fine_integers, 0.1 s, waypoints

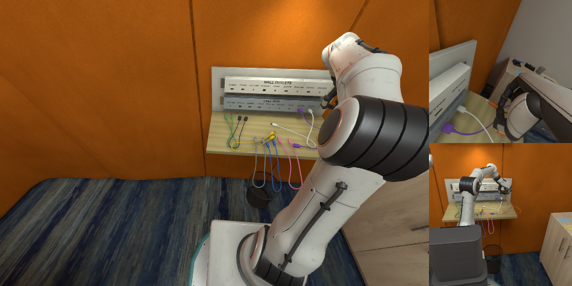R 618 -342 1026, 18 -1 -98, -6 -100 0, 0, tips 25 57 155, 27 76 156, 9 64 89, -15 61 79, -31 60 72. Base. Camera 20 161 1418, 67 4 -74, 7 -100 0
61831,-34170,102555,31202,-894,2913,0,2502,5675,15484,2723,7629,15647,897,6411,8861,-1459,6074,7929,-3129,5966,7223,0,0,0

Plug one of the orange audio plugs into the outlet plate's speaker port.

63820,-33263,102737,31238,-809,2957,0,2565,6549,15062,2837,6828,15197,896,6418,8861,-1409,6080,7885,-3040,5906,7240,51,-10,9
